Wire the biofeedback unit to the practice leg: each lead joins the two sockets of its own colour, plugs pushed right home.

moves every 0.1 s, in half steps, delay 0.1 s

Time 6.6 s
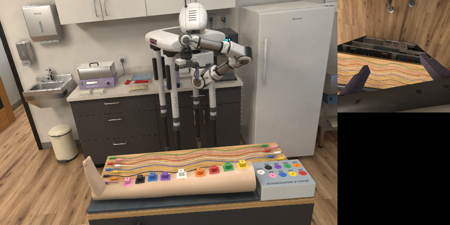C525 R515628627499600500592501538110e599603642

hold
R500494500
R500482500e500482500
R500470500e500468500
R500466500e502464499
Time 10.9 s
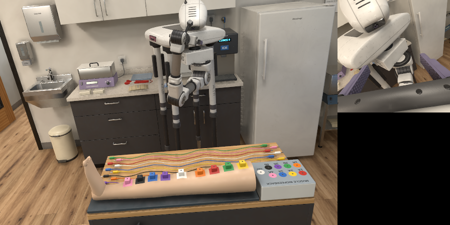C525 R528576641538527589589517457110e498647613

R617548385502584513500e405482571
R613576362494588521500
R587604342486586527500e423466575
R550634329478580533500e424454582
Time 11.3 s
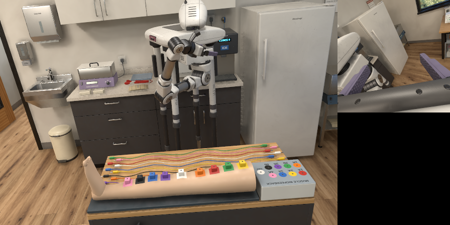C525 R550589615578532554548524416110e480646625

R505658324469570542500e436456578
R469672328464558549500e459466558
R441676338462544554500e474464542
R421670356463530560500e487468524
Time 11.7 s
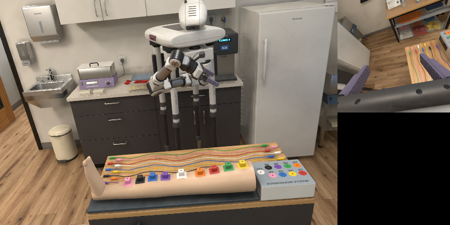C525 R548622580578563507500510401110e467638640

R407654378467516565500e499468507
R398638396471506568500e507466496
R393622410476498570500e513468489
R391602422479494570500e515468486
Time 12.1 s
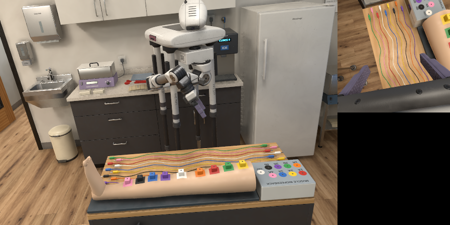C525 R530650558548587486491489401110e466633643

R388582435482490569500
R386564444488486566500
R390546452491484564500
R396530460494484561500
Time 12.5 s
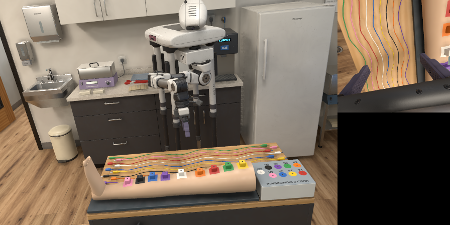C525 R503669544500597477509477403110e469628640

R401518466497486557500e515482486
R408506471499486552500e514486487
R419498475501486548500e514486489
R430492481503488543500e513484491
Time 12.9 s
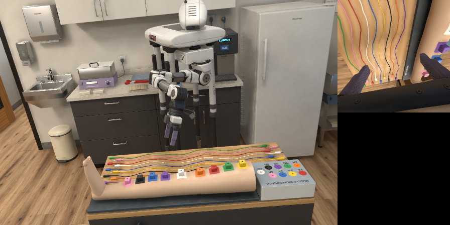C525 R482673537466590475527484405110e471624638

R438488483503490538500e512486492
R447486488502490532500e508488494
R457488490504492527500e508492494
R465488493503494521500
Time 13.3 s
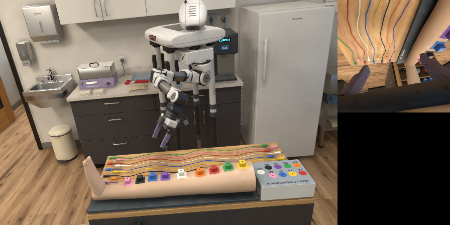C525 R469670535445580474537495407110e473621636

R477492494503496514500
R486494498500498509500
R495498498500500504500
hold
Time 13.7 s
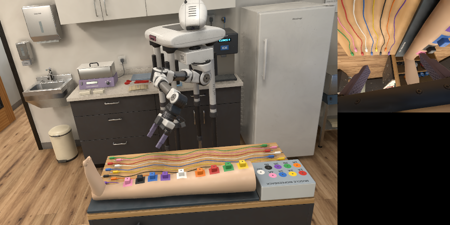C525 R465669534439575474539500408110e474620636

R500500500
hold
hold
B503502495
B511506482
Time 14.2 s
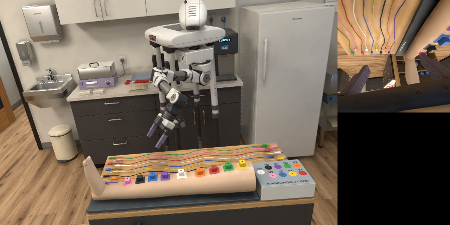C525 R464669534438574474539500408110e475620636

B521511465
B531516450
B538519439
B542521432
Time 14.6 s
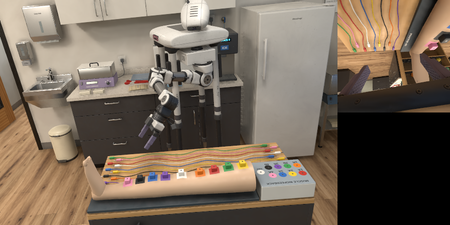C525 R453669534436574479531500405110e472620635

B543521429
B542521431
B538519438
B532516449
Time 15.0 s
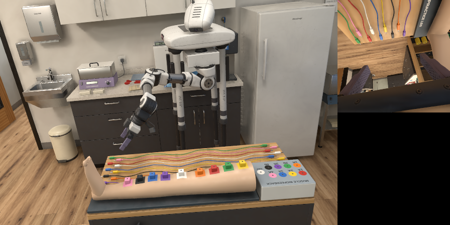C525 R426669538434574492511500401110e465620633

B523511463
B512506479
hold
hold
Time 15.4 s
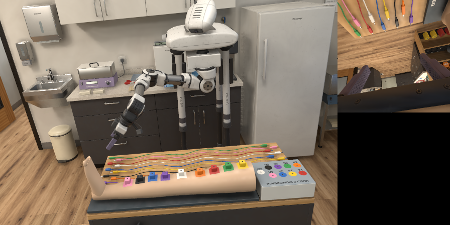C525 R411669542433575500500500400110e460620632

hold
hold
hold
hold
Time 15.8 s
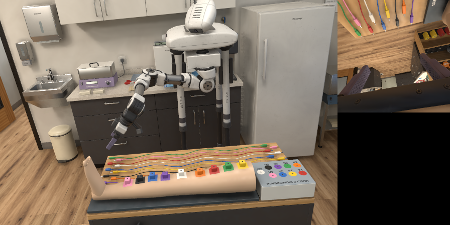C525 R411669542433574500500500400110e460620632

hold
R499514498500500500460
R501528497500500500460
R501544497500500500460
R503554496
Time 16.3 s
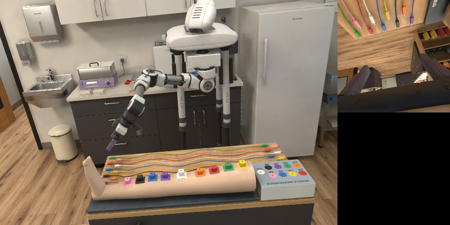C525 R411671542433574500500500400110e460621632

R500566496500500500460
R502570495500500500460
R501570497500500500460
R501566497500500500462
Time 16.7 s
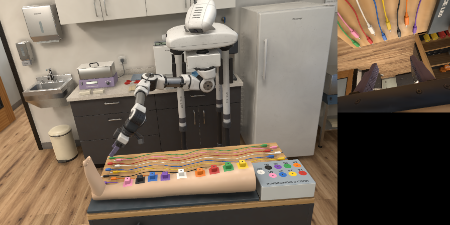C525 R411684541433574500500500400063e459627630

R501564497
R501560497
R500552500
R500542500
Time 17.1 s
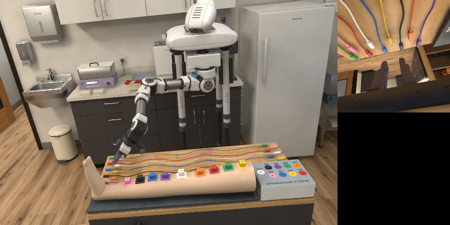C525 R411697540433574500500500400025e459634628

R500530500
R502520499
R500512500
R500504500
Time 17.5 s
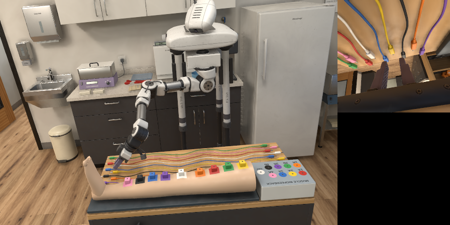C525 R412704540433574500500500400025e459637627

hold
hold
R494512501
R489526501e499520503
R491532500e499526503
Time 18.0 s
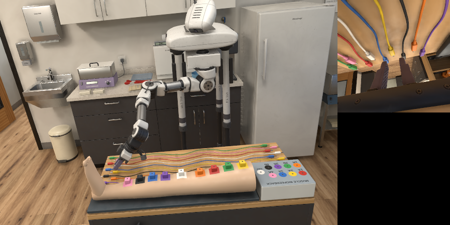C525 R411705540433574500500500400025e459638627

R496528500
R498522501
R499520503
R500512500
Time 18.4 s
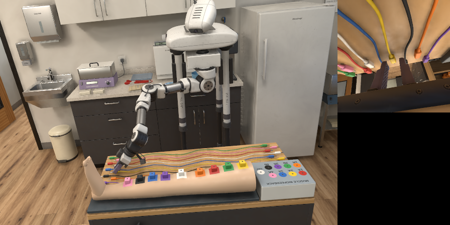C525 R410711540433574500500500400025e458642627

hold
hold
R500500500500500500475
hold
hold
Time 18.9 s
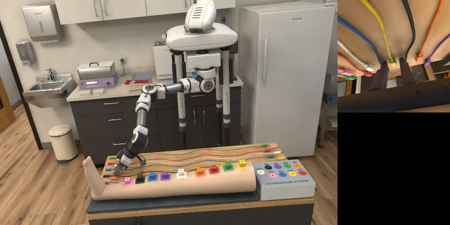C525 R410713540433574500500500400025e458643627

hold
hold
hold
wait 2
R500478500496504495500
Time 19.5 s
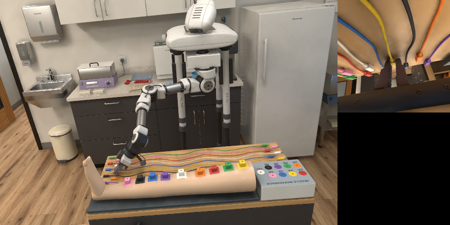C525 R410713540433574500500500400011e458643627

R503454501490510489500
R509424500483516484500
R523408498479520479500
R548400494478522477500
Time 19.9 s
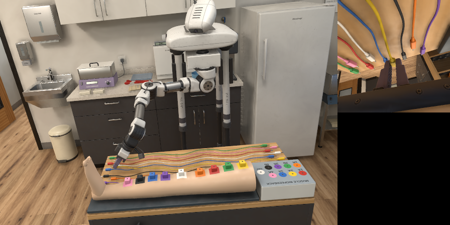C525 R411702540439579498492492401011e458639629

R576406492480522477500
R594414492481522478500
R600420491481520478500
R602424490481520478500e502478508
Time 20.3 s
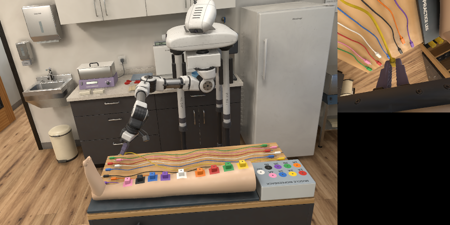C525 R427683539452588494474479406011e458630633

R602424490481520478500
R604428489481520478500
R607430488481522478500
R610436484481522478500
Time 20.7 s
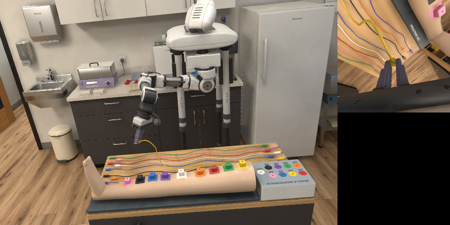C525 R446670537463592487460471413011e458625634

R611442481480522477500
R613450476477522476500
R616456472477524476500
R618466469477524476500e509504469
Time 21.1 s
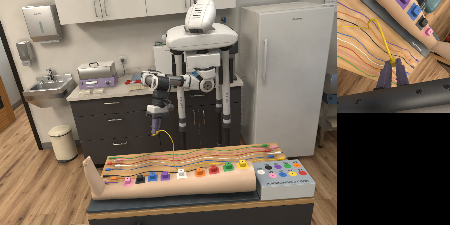C525 R472657532476594476440466428011e460622632

R619474466477524476500e511508463
R620482464477524476500e512512461
R621488461476524474500
R620496459476524474500
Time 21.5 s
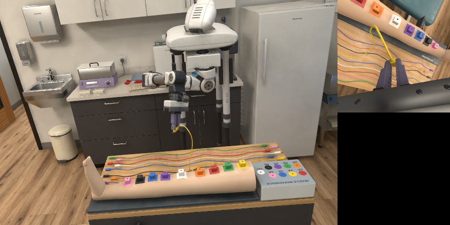C525 R497651525487592463423467445011e462623625

R619500457476524474500
R618502455477524476500
R620504455475524477500
R618504455475524477500
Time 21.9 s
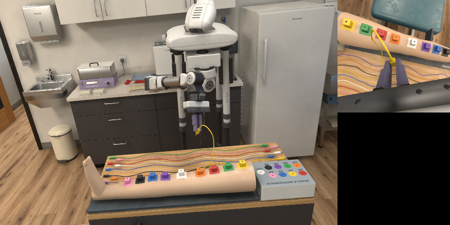C525 R521651516496586449410474464011e467625615

R619506457476524474500
R618506455476526474500e547518432
R617508452476524474500e554524429
R595516440477524476500
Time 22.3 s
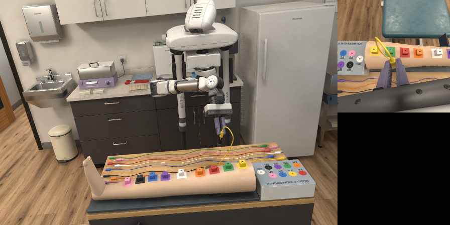C525 R546652506500576435402486484011e475627602

R570526430479522479500
R537536435483516484500
R512542447488510490500
R498540470493506495500
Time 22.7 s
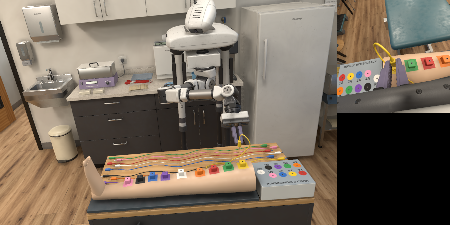C525 R559657495500567426400498497011e485633590

R498534487
R499520498
hold
hold
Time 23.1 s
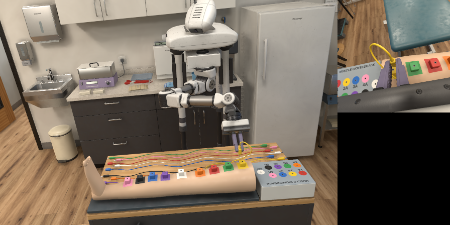C525 R559664491500565424400500500011e486638589

hold
hold
R504506500
R511514499
R515518499
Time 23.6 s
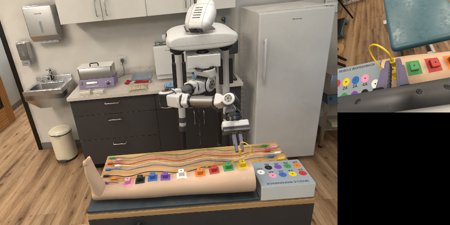C525 R559665491500565424400500500011e486638589

R514518497499500498500
R508518498
R502520499
R500522500
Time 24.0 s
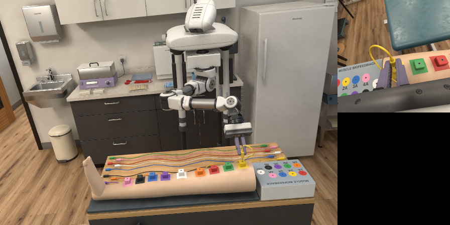C525 R562669490501565424400501500011e487640587

R500524500
R500518500
hold
hold
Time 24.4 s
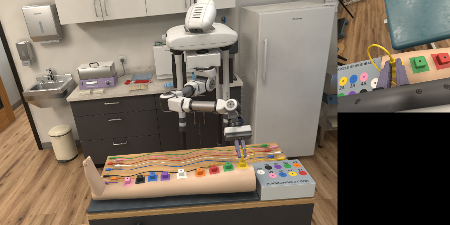C525 R562672491501564423400501500011e487642587

hold
R498518496504500500500
R500532496
R499542494507500501500
R499548494
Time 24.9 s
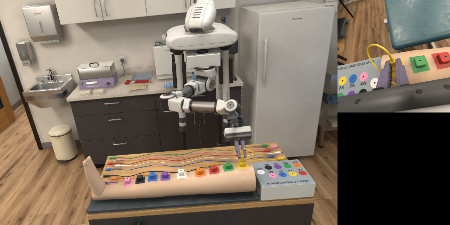C525 R562673491501564424400501500011e487643587

R499542494
hold
hold
R499528494506502499500
R498514496504502500500
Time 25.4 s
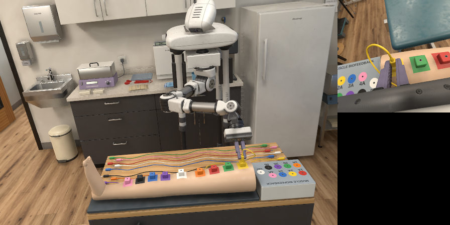C525 R562673491501564423400500499011e487644587

R499506498502500499500
R499500498
R499498498500500500500
hold
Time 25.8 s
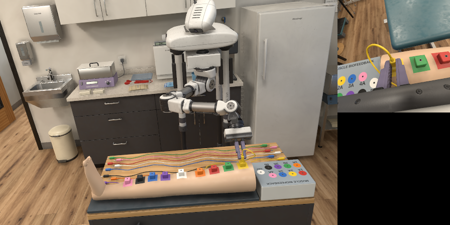C525 R562673491501564423400500500011e487644587

hold
R499498498500500500514
hold
R500500500
hold
R500502500
